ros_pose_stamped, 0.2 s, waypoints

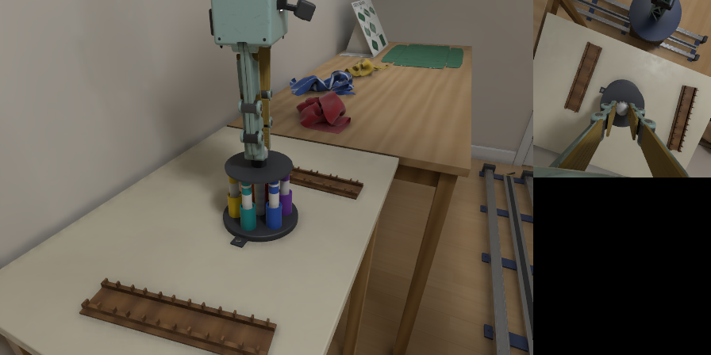R 761 -46 161, 0 0 -100, -22 97 0, 29. Camera 497 432 407, 40 -77 -50, -89 -45 -2
pose: {position: {x: 0.7605, y: -0.0457, z: 0.1608}, orientation: {x: 0.113, y: -0.994, z: -0.001, w: 0.001}}
gripper: {position: 0.0291}

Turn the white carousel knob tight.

pose: {position: {x: 0.7605, y: -0.0456, z: 0.1608}, orientation: {x: 0.110, y: -0.994, z: -0.001, w: 0.001}}
gripper: {position: 0.0175}
